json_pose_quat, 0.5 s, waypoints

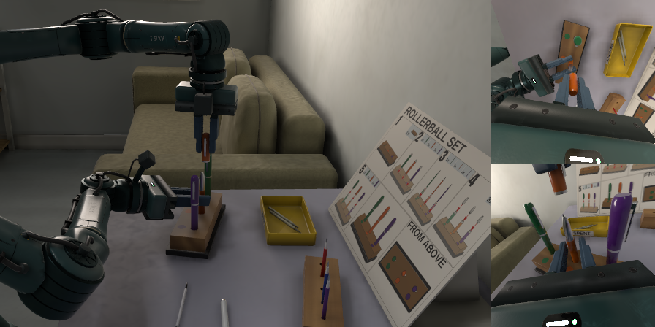R 530 104 81, 96 19 -20, 19 -98 2, 23. L 539 103 194, 0 1 -100, 94 -35 0, 15. Base. Camera 369 -802 548, 25 89 -39, 97 -25 5
{"right": {"position": [0.530, 0.104, 0.081], "rotation": [0.053, -0.769, -0.082, -0.632], "gripper": 0.023}, "left": {"position": [0.539, 0.103, 0.194], "rotation": [0.005, -0.821, -0.570, -0.003], "gripper": 0.015}, "base": [0.000, 0.000, 0.000]}

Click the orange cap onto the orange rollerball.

{"left": {"position": [0.532, 0.105, 0.178], "rotation": [0.006, -0.821, -0.571, 0.000], "gripper": 0.000}}
